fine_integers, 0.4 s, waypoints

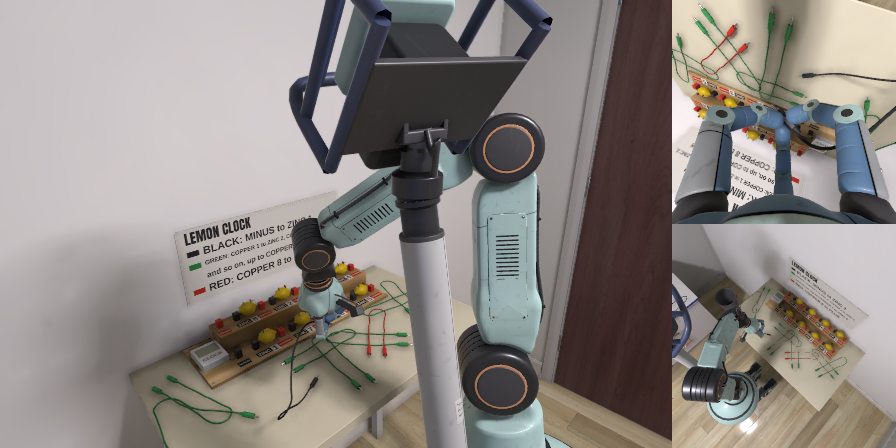R 299 110 196, 28 -28 -92, 31 93 -19, 7, tips 0 -9 129, 12 5 133, -11 5 132. Base. Camera -300 563 697, 72 -60 -34, -65 -76 -4
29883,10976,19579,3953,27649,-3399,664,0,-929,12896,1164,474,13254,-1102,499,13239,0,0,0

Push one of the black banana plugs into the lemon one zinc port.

30770,12168,32193,9915,25753,1172,0,0,-840,12938,-336,174,12054,398,199,12039,0,-1,0
